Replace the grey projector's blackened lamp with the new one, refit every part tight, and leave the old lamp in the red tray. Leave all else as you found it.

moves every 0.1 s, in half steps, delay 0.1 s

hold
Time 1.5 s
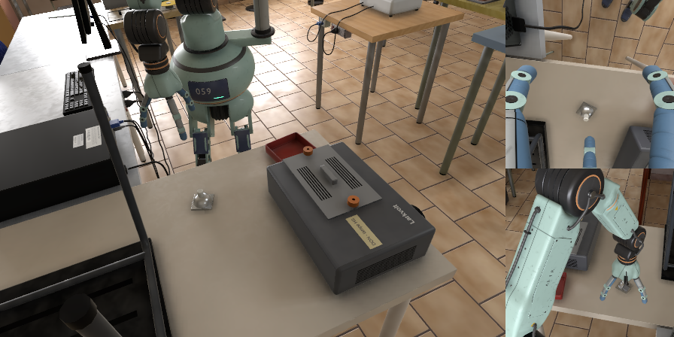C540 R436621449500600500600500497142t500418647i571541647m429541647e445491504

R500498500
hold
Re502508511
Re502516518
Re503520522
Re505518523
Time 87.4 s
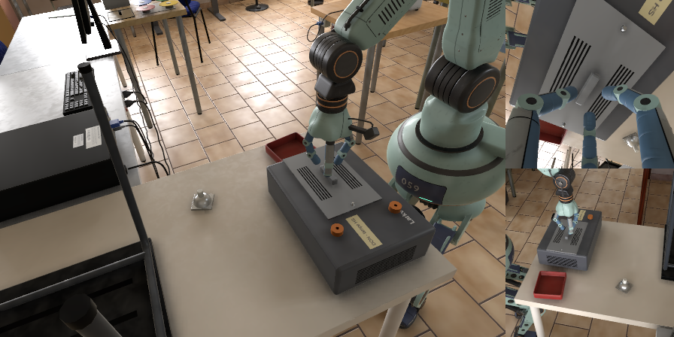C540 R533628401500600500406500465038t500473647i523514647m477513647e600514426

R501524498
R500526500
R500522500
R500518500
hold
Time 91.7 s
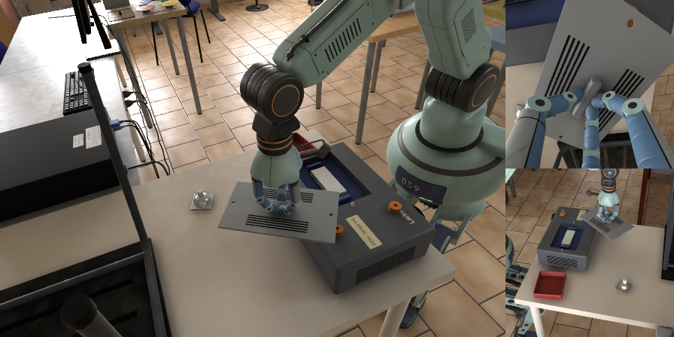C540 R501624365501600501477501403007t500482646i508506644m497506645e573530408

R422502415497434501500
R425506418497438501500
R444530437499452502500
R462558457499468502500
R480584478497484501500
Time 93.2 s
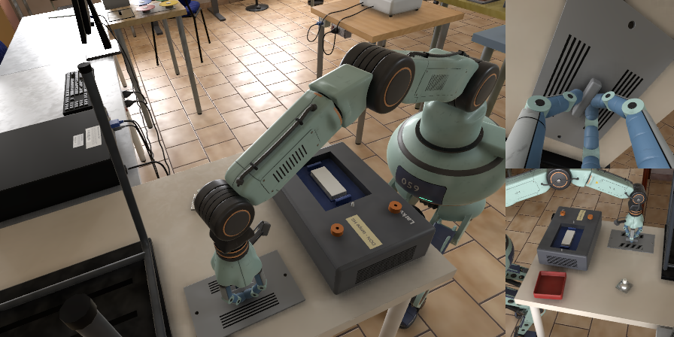C540 R481660343501600500536500407007t500482646i507506643m496506646e549571389

hold
Rt500518490i486491490m514486489
Rt500506497i495497497m504494497
Rt500499500i501500500m499500500
Rt500497500i503501500m497501500
Rt500496500i504502500m496502500
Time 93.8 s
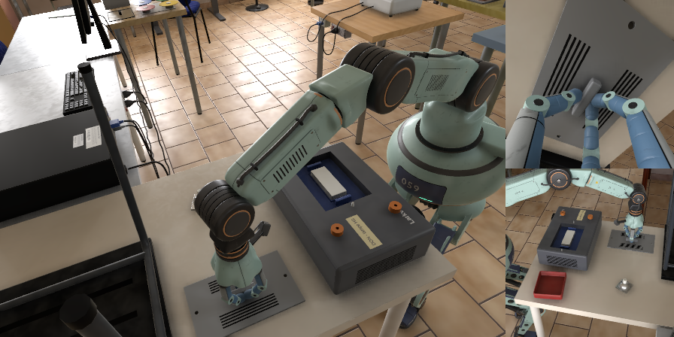C540 R481660342501600501536500407010t500480647i508507644m495507646e549571389

Rt500489499i511505501m481509499
Ri513506502m479509499
Rt500496500i511505502m485506500
Rt500502501m494502501
Ri503501501m500499501
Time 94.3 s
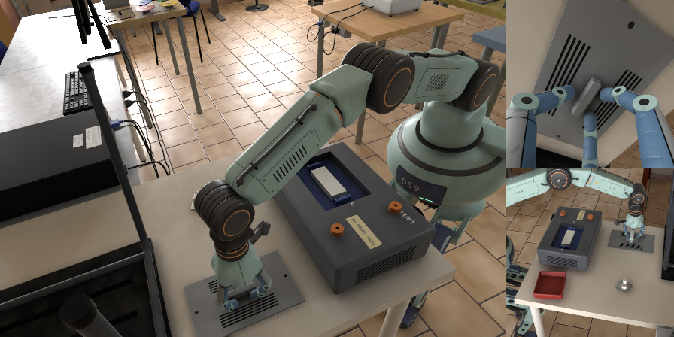C540 R481660343501600500536500407039t500470646i521513646m476515646e549571389

Rt500502500
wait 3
R500498500
R500488500
R500474500t500494500i506503500m494503500
R500460500t500482500i516509500m484509500
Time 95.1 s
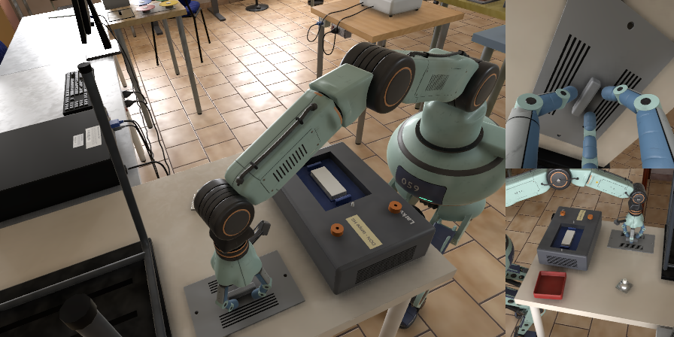C540 R481660343501600501536500407037t500473647i523513646m477514646e549570389

R500448500t500471500i526515500m474515500
R500434500t500464500i532518500m468518500
R500424500t500462500i535520500m466520500
R502418501t500465496i532519495m468519495
R503420503502502501500t500478495
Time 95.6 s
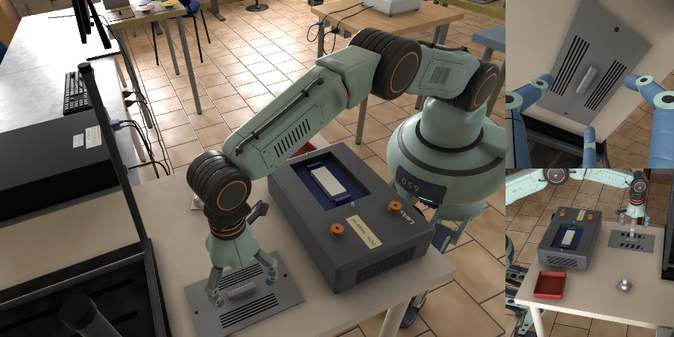C540 R481643342500600500536500407114t500434648i556532648m444532648e551564391

R510428512502510501500t500488495
R522442523503516499500
R536460536503526499500i502501499
R549482547504534501500
R557494554506540500500
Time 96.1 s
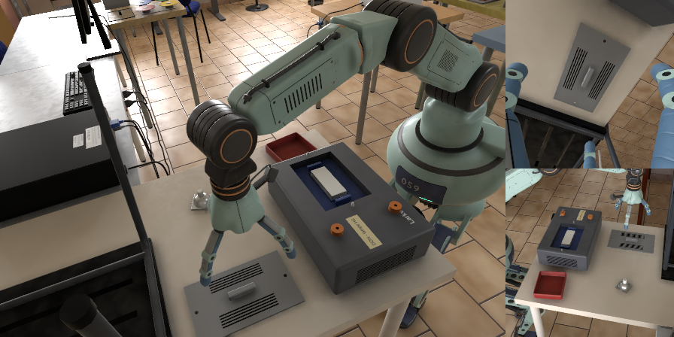C540 R486626347500600502523502403142t500410642i577545643m423545643e557552395

R561498560506544500500
R561498562506544500500
R563498563507544498500
R561500560505544498500
R561502560505544498500
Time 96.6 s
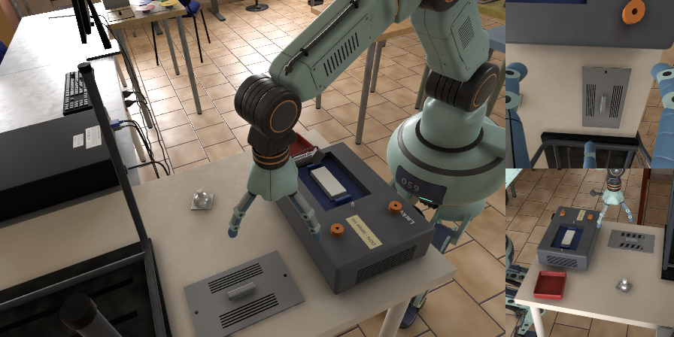C540 R502625364501600507483507402142t500410642i577545642m423545643e571533405

R561500560506544496500
R561500560506544496500
R561500562506544496500
R563500563506544496500
R561500560506544496500
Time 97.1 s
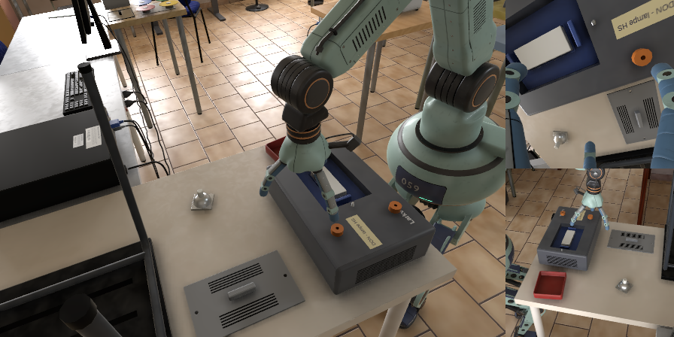C540 R520625381506599509444511418142t500410642i577545642m423545643e583523414

R559500559506544496500
R561500560505544493500
R559500561505542493500
R553504553504538495500t500501500
R544510543501530496500
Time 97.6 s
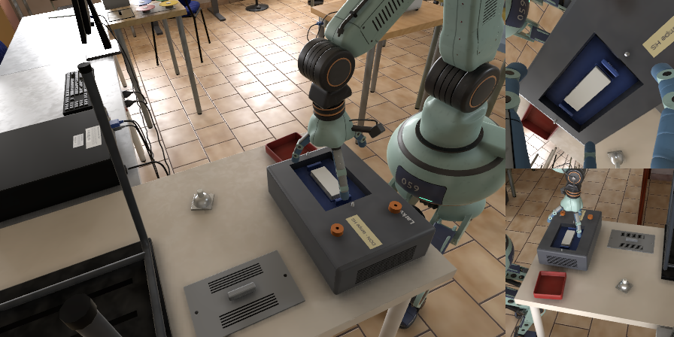C540 R537625398514599509416517449142t500410642i577545642m423545643e595516423

R530518530501522496500
R517520519503514497500
R507522509
R503520503500502500500
R500512500
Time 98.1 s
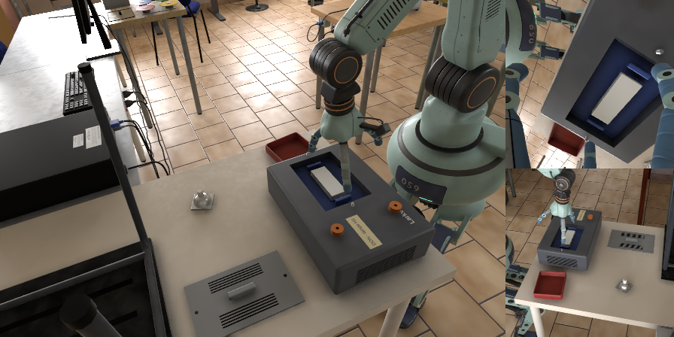C540 R544629405518598508408519466142t500411642i577545642m423545643e598515425

hold
hold
hold
R500510500
R500522500
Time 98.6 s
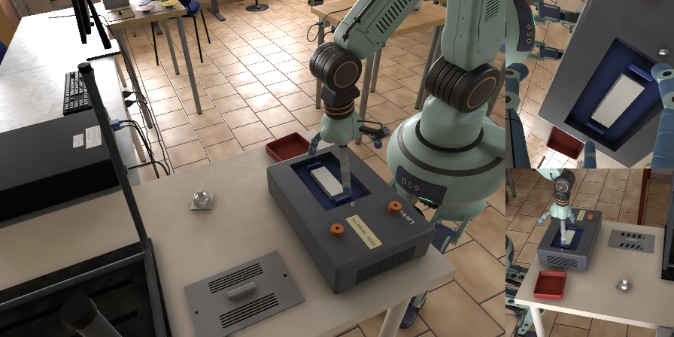C540 R544631405518598507408519466142t500411642i577545642m423545643e597515424

R501528498
R501530498
R500526500
R500522500
R500512500
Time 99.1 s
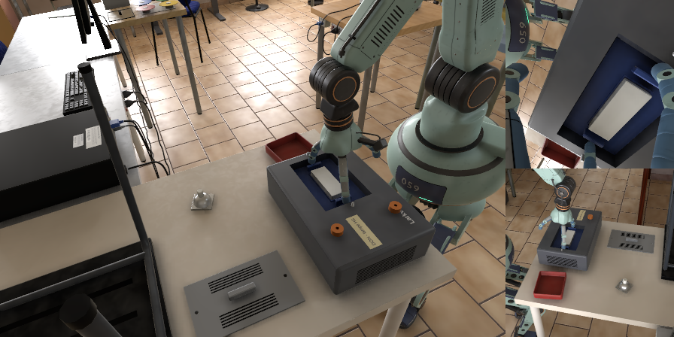C540 R545639405518598507408519466142t500411642i577545642m423545642e593517422

R500504500
hold
Rt500501501i497498502m504498502
Rt500506503i490494505m511494505
Rt500513505i481489508m519489508
R500500500t500517505i475486508m525486508
Rt500513504
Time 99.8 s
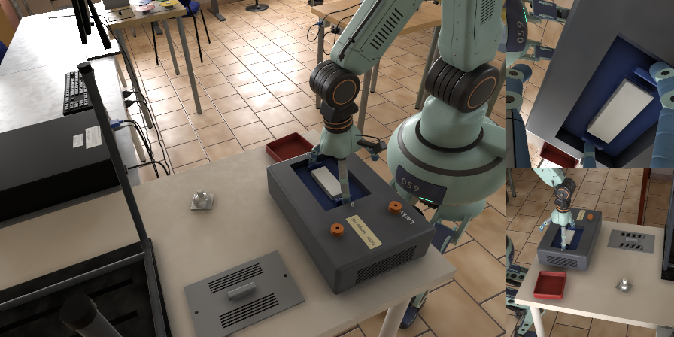C540 R544640405518598507408519466142t500414644i577543643m424543643e592517422

Ri476489507m524488507
Rt500503501
Rm524490507
Rt500485496i498503501m502503501
Rt500485496i498504501m502504501
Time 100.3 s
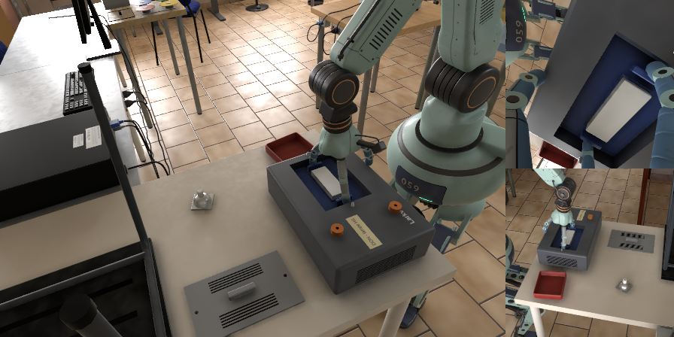C540 R544639405517598507408519466142t500430649i576539644m424539644e592517422

R504500501
Ri495502502m504502502
R498500499m505501502
Ri494500502m506500502
Ri494500502
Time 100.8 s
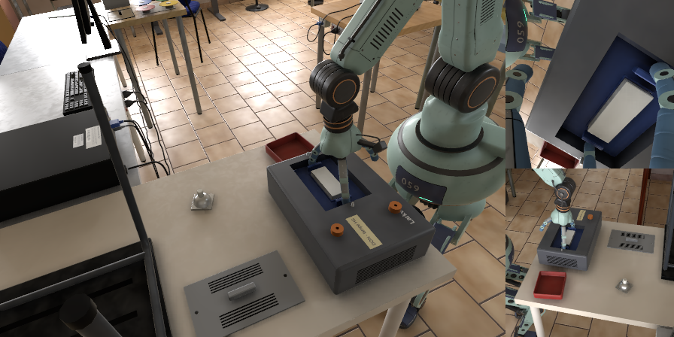C540 R544639405518598507408519466142t500414645i577544644m423544643e592517422

Ri493499502m507499502
Ri493499503m507499503
R500494500i492499503m508498503
R500482500
R500464500i491498504m509498504
R500444500m509498504
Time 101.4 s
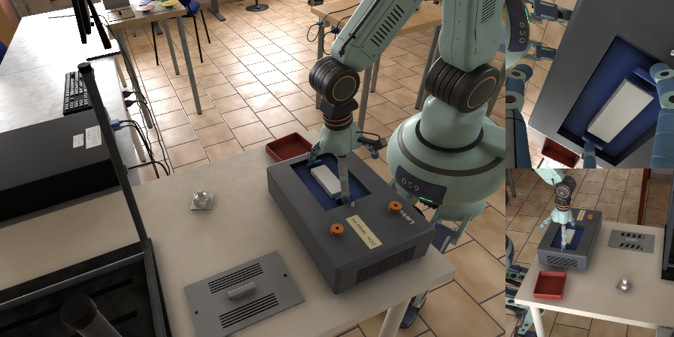C540 R544637405518598507408519466142t500414645i577544643m424544643e593516423

R492438497500504500500i490498504m510498504
R478446490500512500500
R455462478500528500500i489497504m511497504
R427484466501546498500
R407498456500558500500m512497504
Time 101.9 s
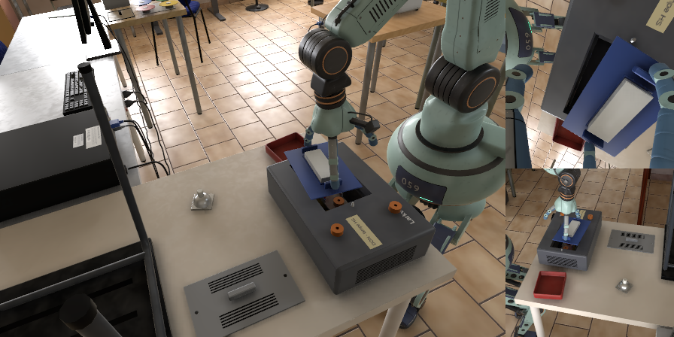C540 R537623401518598504404519481142t500415645i576543644m424543644e597515424

R397502450500564500500i488498504
R393500449499566502500m512498505
R393500449499568502500i487498505m512498505
R394500447499568502500m513498505
R393500449499568502500i486498505m514498505
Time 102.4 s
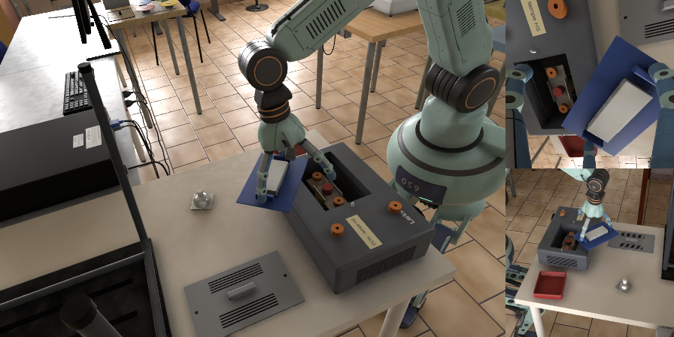C540 R511623389519598494408519535142t500415645i576543644m424543644e575525417

R393500449499570504500
R393500449499568504500m515498505
R401512450499562502500i485497505
R412536456499556502500
R435566468499542504500i484497505m516498505
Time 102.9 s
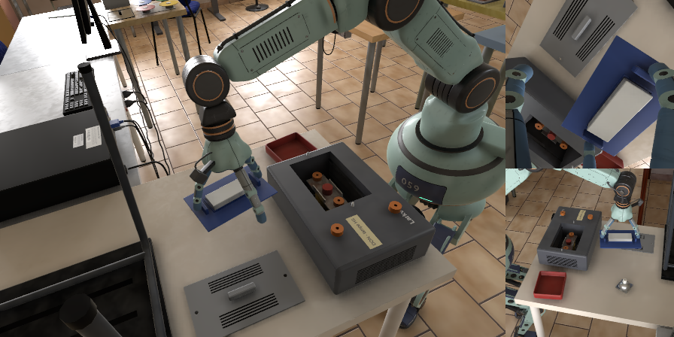C540 R483624375511598485447518583142t500415645i576543644m424543644e556543412

R466594483499522504500
R486606493499508502500i484498505
R497600497499502502500i483498505m517498505
R501582498
R500556500499500502500m518498505
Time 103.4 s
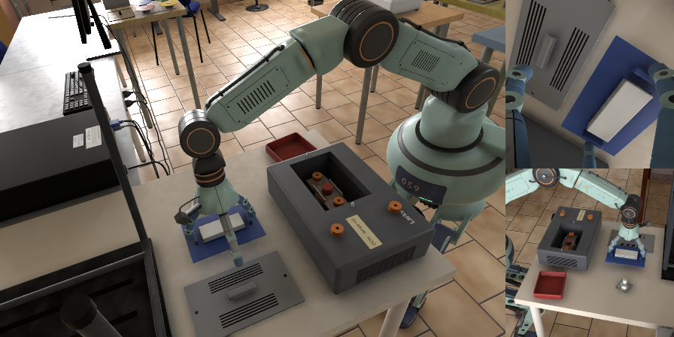C540 R473650370507598483465518592142t500415645i576543644m424543644e546557408

R500538500i482498506
R502526501
R500516500i481498506m519498506
hold
Ri480497506
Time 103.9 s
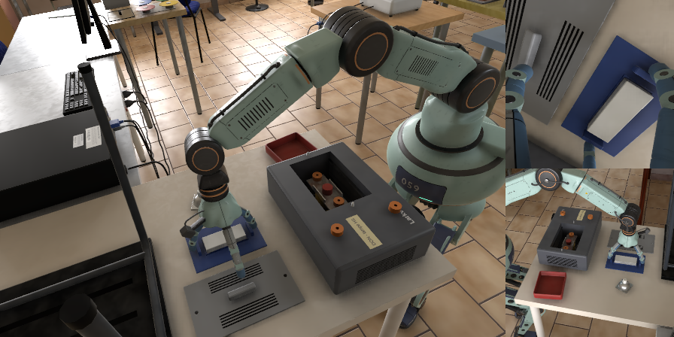C540 R473659370507598483465518592142t500415645i576543644m424543644e544561407

Rm520498506
Ri479497506
Rt500488492i492504500m508505500
R501502498i494505499m506506499
R501502496i496505498m505506498
R502500494i497503498m503503498
R502500494i498502498m502502498
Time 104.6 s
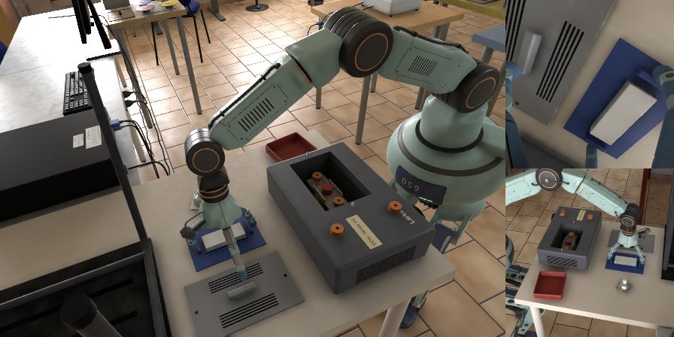C540 R473659370507598483465518592142t500404638i576548641m424549641e544561407

R502500494i499502499m501502499
R501500496i501502499m500502499
R501500496i502502500m499502500
Ri502502500m497499500
R500500500i504498499m495498499
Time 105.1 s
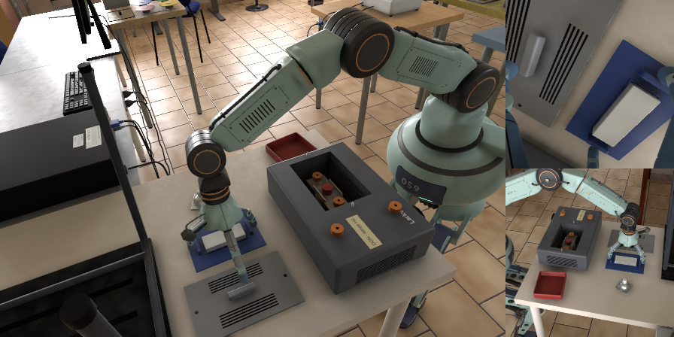C540 R474659368507598483465518592142t500403637i578551638m423552638e544561406

Ri505497499m495497499
Rm496498499
Rm497499499
R500494500
R500480500
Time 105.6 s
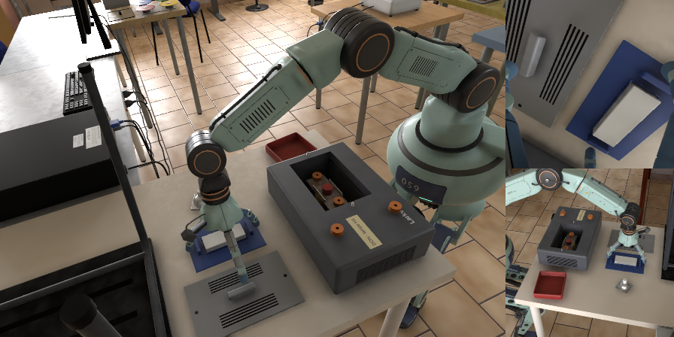C540 R474659368507598483465518592142t500403637i584549637m417549637e544561406

R500470500t500512508i490494508m509494508
R500468500
R500468500t500512508i490493508m510494508
R500464500t500510504i489493505m512493505
R502456501t500508502i489493503m512493503
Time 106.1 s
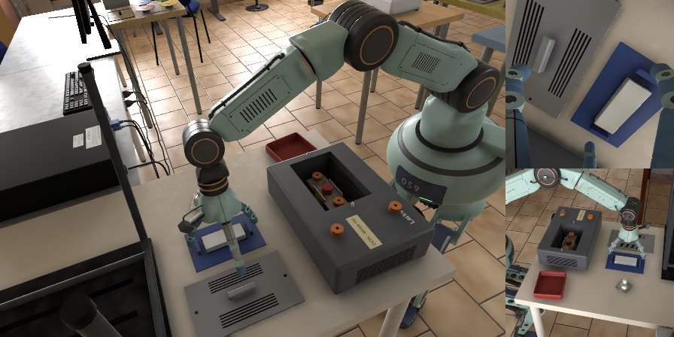C540 R474652368507598483465518592142t500414644i576544644m424544644e546558407

R502448501t500507501i490494502m510494502
R500444500t500504500i489494500m511493500
R498442499t500504500i490494500m510494500
R502444501t500508500i491495500m510494500
R504448501500498500500t500510500i490494500m510494500
